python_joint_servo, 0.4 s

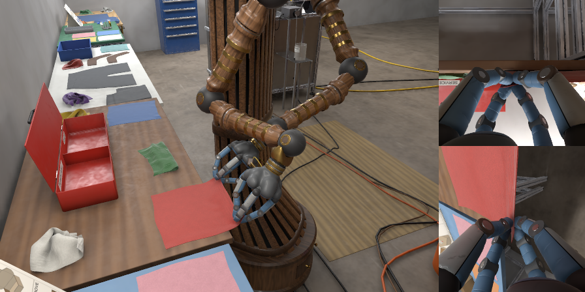R joints -7 -34 37 122 -16 -104 -32, 127 -602 879, -40 -45 -80, 91 -5 -42, 2, tips 0 -11 181, 13 2 183, 2 11 181, -12 -3 182. L joints -28 44 -106 83 63 -19 -67, -32 -446 879, -56 -61 -55, 79 -19 -59, 6, tips 0 14 176, 11 1 174, -1 -12 174, -11 0 174. Torso joints 531. Base. Camera 443 -1317 1599, -41 76 -51, 89 45 -3
right.servo_j([-0.126, -0.588, 0.649, 2.129, -0.287, -1.810, -0.563])
right.gripper.move(0.002)
right.move_thumb(0.000, -0.011, 0.181)
right.move_index(0.013, 0.002, 0.183)
right.move_middle(0.002, 0.011, 0.181)
right.move_ring(-0.012, -0.003, 0.182)
left.servo_j([-0.493, 0.768, -1.855, 1.455, 1.092, -0.324, -1.167])
left.gripper.move(0.006)
left.move_thumb(0.000, 0.014, 0.176)
left.move_index(0.011, 0.001, 0.174)
left.move_middle(-0.001, -0.012, 0.174)
left.move_ring(-0.011, 0.000, 0.174)
torso.move(0.531)
base.move(0.000, 0.000, 0.000)

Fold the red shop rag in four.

right.servo_j([-0.095, -0.589, 0.674, 2.191, -0.185, -1.820, -0.615])
right.gripper.move(0.000)
right.move_thumb(0.000, 0.006, 0.171)
right.move_index(-0.014, 0.000, 0.167)
right.move_middle(0.000, -0.013, 0.166)
right.move_ring(0.013, 0.000, 0.166)
left.servo_j([-0.423, 0.765, -1.888, 1.508, 1.088, -0.313, -1.176])
left.gripper.move(0.000)
left.move_thumb(0.000, 0.009, 0.172)
left.move_index(0.004, 0.000, 0.170)
left.move_middle(0.000, -0.004, 0.170)
left.move_ring(-0.003, 0.000, 0.170)
